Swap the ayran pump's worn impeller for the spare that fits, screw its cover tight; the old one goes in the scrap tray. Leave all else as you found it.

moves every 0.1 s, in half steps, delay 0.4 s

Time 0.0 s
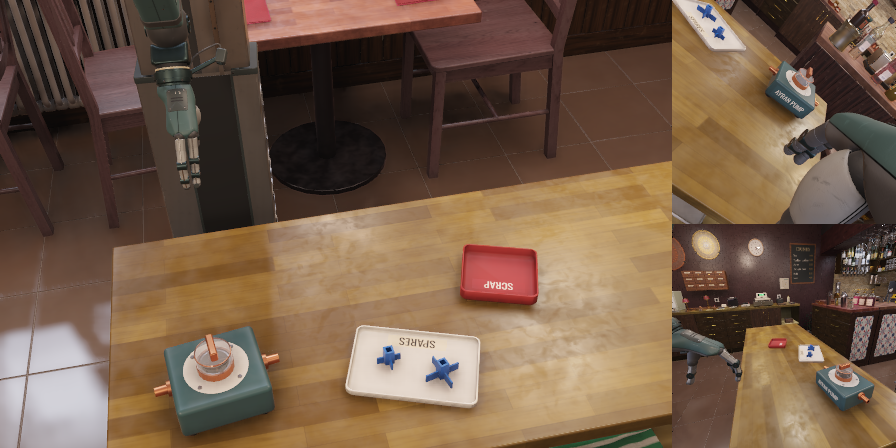C541 R428711536501600500509500400096t515488623i521606624m504606625e425580523

hold
R503492486499500499500
R507482462494502497500
R511470441492502497500
R514462426490502496500
R516458419489504494500
R516456417489504494500
R517454418489502494500
R516452419489502494500
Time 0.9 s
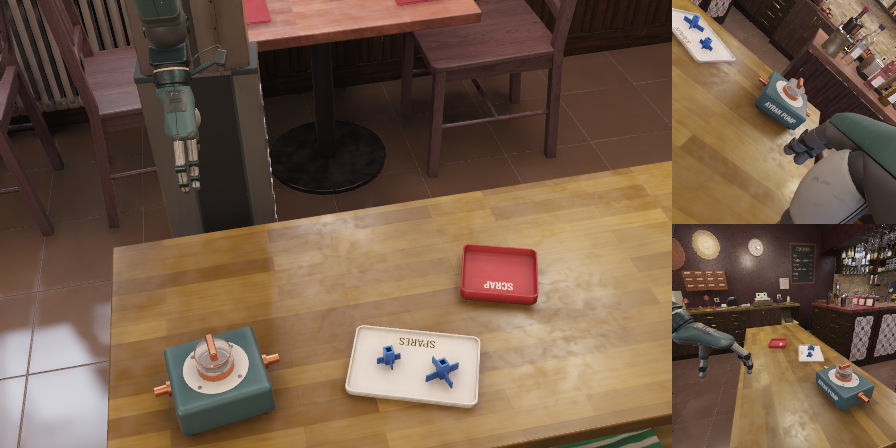C541 R430704522504600493507493401096t515488623i521606624m504606625e425571526

R514450421489504494500
R516448422489504494500
R514448424489504494500
R514446424489504494500
R514448426489502494500
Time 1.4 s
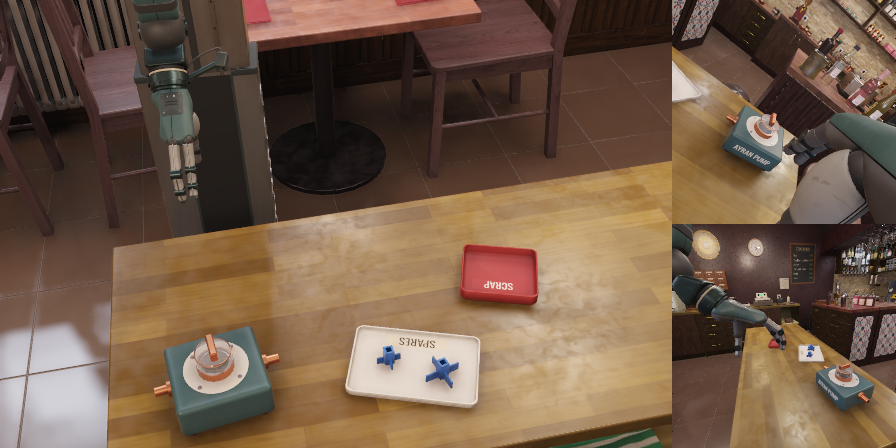C541 R434692502508598484504484401096t515488623i521606624m504606625e426557534

R513450431489502494500
R511460443492502494500
R507472462496502496500
R504484479
R500494492497500500500
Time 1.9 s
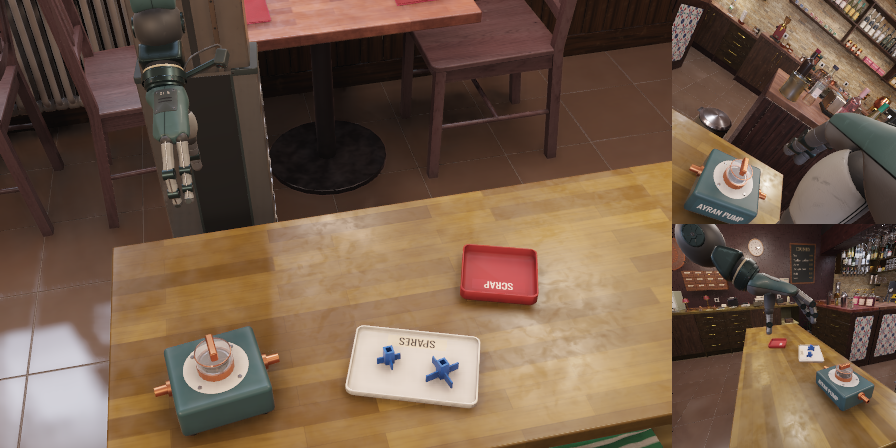C541 R438678481513596474500474403096t515488623i521606624m504606625e425549540

hold
hold
hold
R500504500
R500514500e500514500
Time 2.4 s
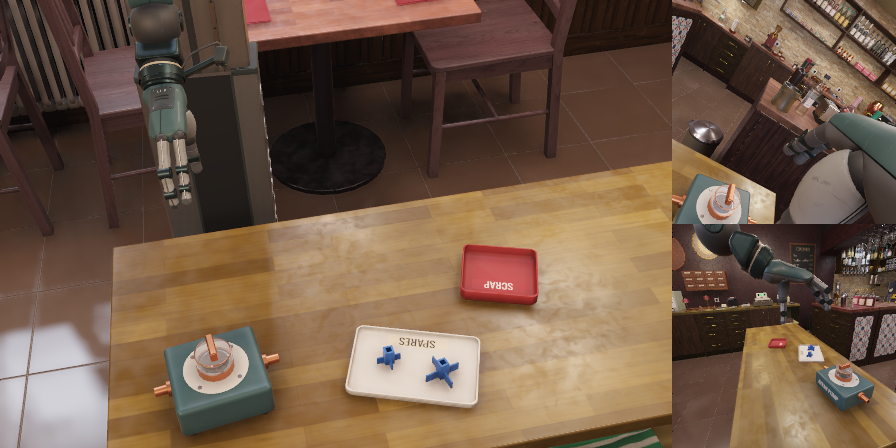C541 R440674475514595472499472404096t515488623i521606624m504606625e425547541

R500528500e500528503
R500540500e500540503
R500548500e500546497
R500554500e501552493
R500550500e500550494
R500544500e500544500
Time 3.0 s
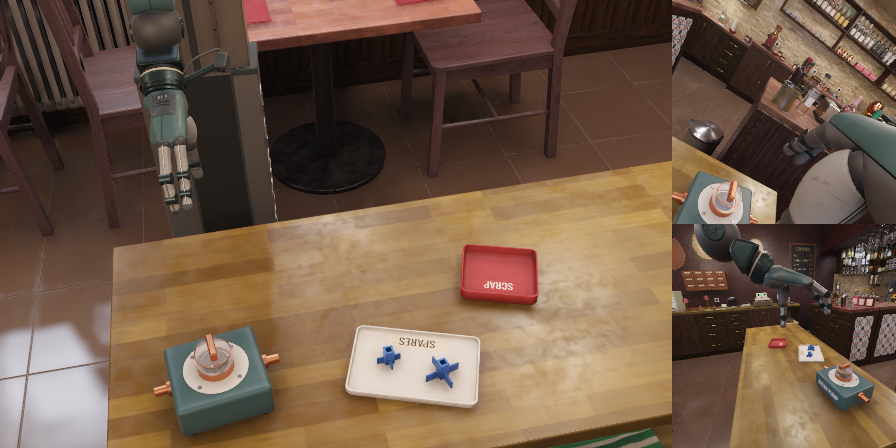C541 R440680475514595472499472404096t515488623i521606624m504606625e425553541

R500544500e500542500
R500542500e500542500
R500540500e499538501
R500540500e499540501
R500542500e500542500
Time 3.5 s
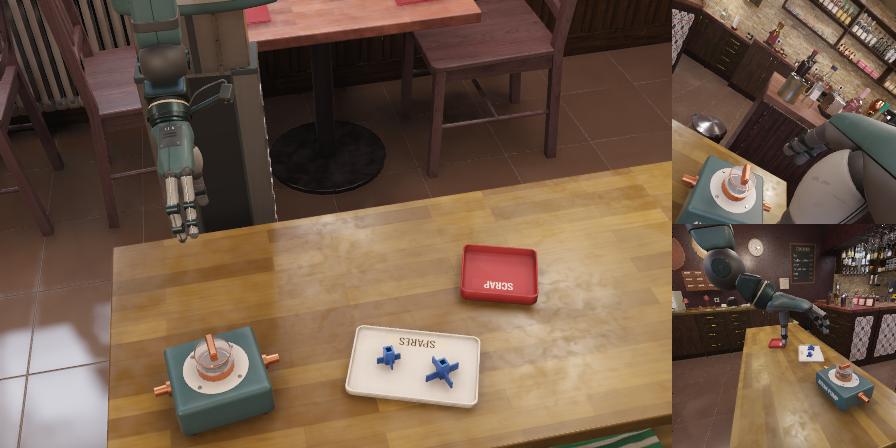C541 R440692475514595472499471404096t515488623i521606624m504606625e426567540

R500540500e499540501
R500538500e500538503
R499530501e499532507
R499518501e499520507
R500506500e499508504
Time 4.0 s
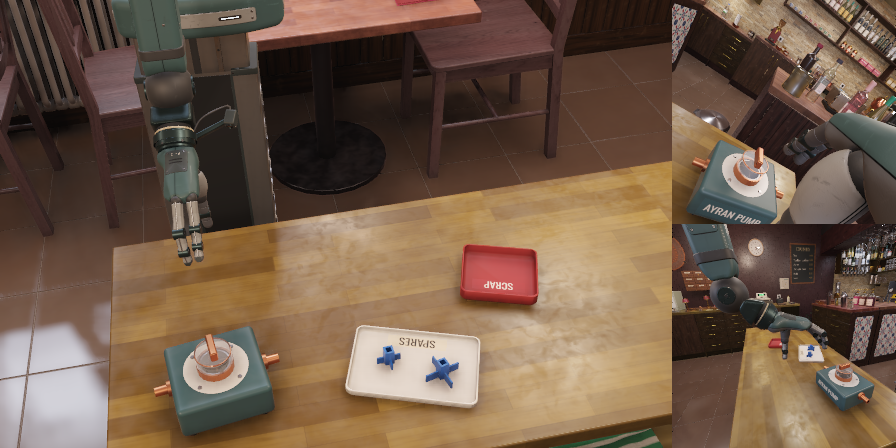C541 R440704475514595472499471404096t515488623i521606624m504606625e426578540

hold
hold
R503504477508504494500t500503501i500497501m500496500
R506506452516510490500t500510501i500490501m500493500
R507508431521514487500t500510503i500494502m500497501
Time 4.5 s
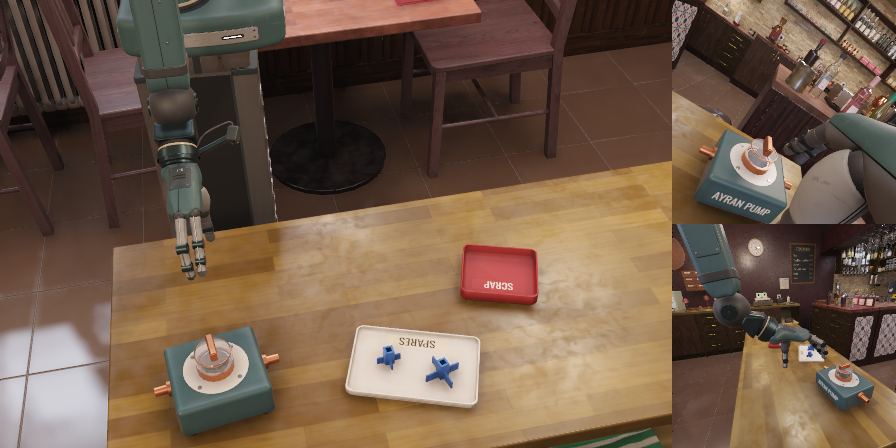C541 R440709475514595472499471404096t515488623i521606624m504606625e425582541

R509510418525516486500t500502500i500497500m500496500
R509508415525518486500t500503500i500497500m500495500
R509508415525520486500t500501499i500497499m500496499
R509510415525520486500i500497499m500495499
R509510421525520489500t500501499m500497500
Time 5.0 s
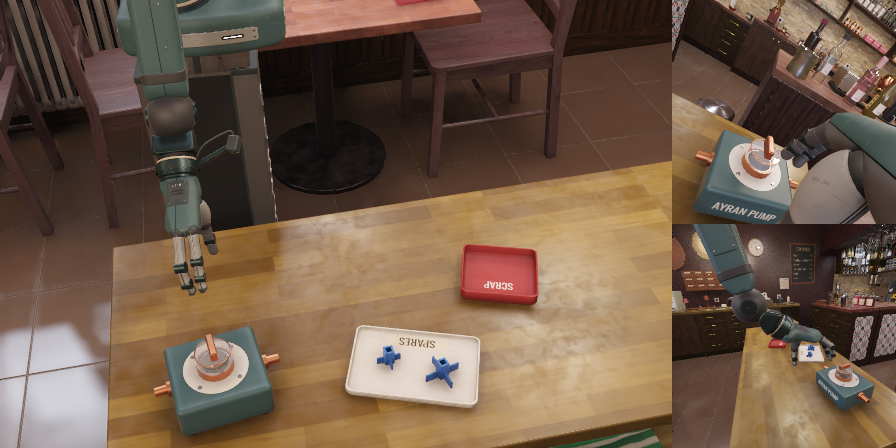C541 R442711462521597485488487402090t515496625i521599626m504601626e425586538

R504508439518514493500t500507501i500494501m500496501
R503504460510510496500t501523501i500485501m500491500
R500500480504506496500t500501500i500501500m500499500
R500500494501502499500t500495499i500505499m500502500
hold
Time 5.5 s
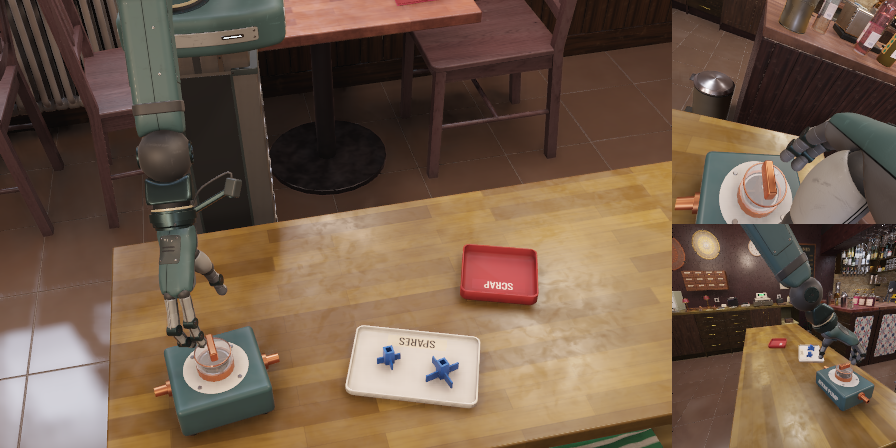C541 R445713443530595502472511405082t515498625i521594625m504595625e426597530

hold
R499518499t500502500i500495500m500495500
R497536497m500495500
R496546496i500494500
R497544497497500500500t500503500i500495500m500495500
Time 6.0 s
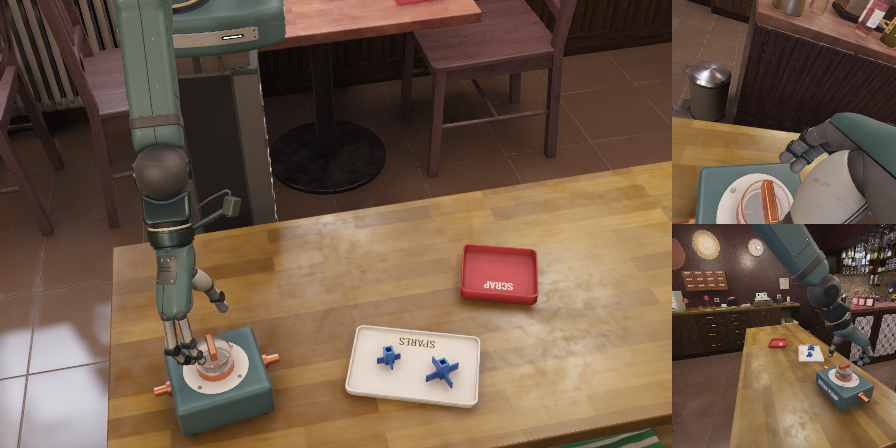C541 R445713439532595504469515406078t515500625i521594625m504594626e426600529

R499538499i500495500m500495500
R499532501500500500500t500502499i500494500m500495499
R500518500t500503500i500495500m500495500
R500506500t500504500i500495500m500495500
Rt500505500i500495500m500495500
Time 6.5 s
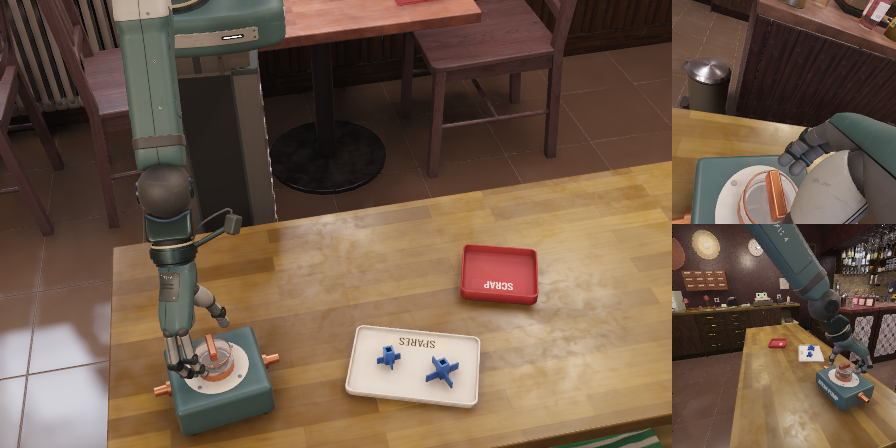C541 R444724439532595503469514406066t515505625i521585625m504586626e426607526

Ri500495500m500495500
Rt500504500i500501500m499500500
Rt500505500i500501500m500501500
Rt500505500m500501500
Rt500505500
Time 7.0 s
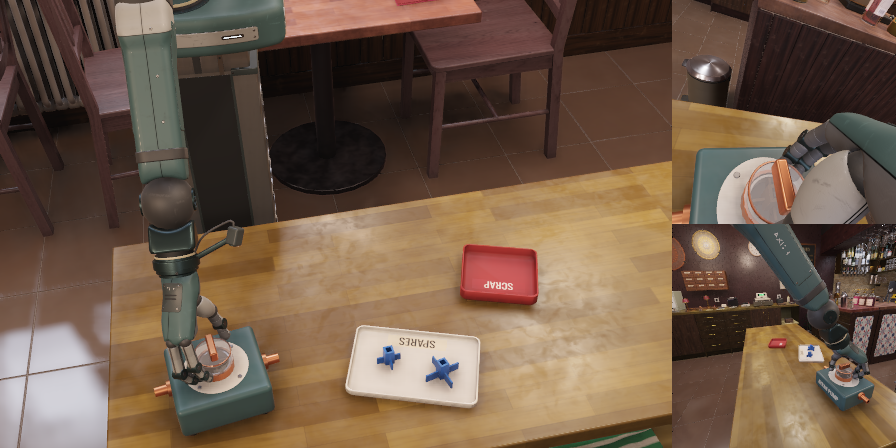C541 R444726439532595503469514406056t515509625i521580625m504580625e426609525

Rt499500500
Rt500513498i500490499m500495499
Rt502528494i499481497m500490498
R500506500501494504500t503539488i499474494m500486496
R500512500503486508500
R500516500504480513500t504539488i499474494m501486497
R503520500504474516500
